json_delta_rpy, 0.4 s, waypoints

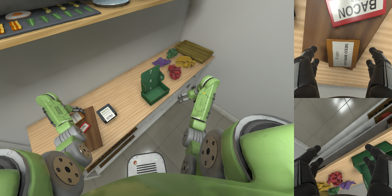R 483 -375 1018, 24 8 -97, 0 100 9, 110, tips 18 -63 147, 18 63 147, -18 63 147, -18 -63 147. L 496 528 927, 1 0 -100, -65 76 0, 126, tips 19 73 146, 18 -72 147, -18 -73 147, -18 73 147. Base. Camera 105 -8 1661, 56 -7 -83, -13 -99 0

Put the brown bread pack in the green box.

{"right": {"position": {"x": 0.2, "y": -0.7, "z": 0.2}, "rotation": {"roll": -0.3, "pitch": 0.2, "yaw": -0.5}, "grip": 0.86, "index": {"index_x": 0.0, "index_y": -0.5, "index_z": -0.1}, "middle": {"middle_x": 0.0, "middle_y": -0.9, "middle_z": 0.6}, "ring": {"ring_x": 0.0, "ring_y": 1.0, "ring_z": 0.5}}, "left": {"position": {"x": 0.0, "y": 0.0, "z": -10.0}, "rotation": {"roll": 0.2, "pitch": -0.1, "yaw": 0.0}, "grip": 0.97, "thumb": {"thumb_x": 0.0, "thumb_y": -6.0, "thumb_z": 0.0}, "index": {"index_x": 0.0, "index_y": 6.0, "index_z": 0.0}, "middle": {"middle_x": 0.0, "middle_y": 5.0, "middle_z": 0.0}, "ring": {"ring_x": 0.0, "ring_y": -5.0, "ring_z": 0.0}}, "base": {"forward": 0.0, "left": 0.3, "turn_left": 0.0}}
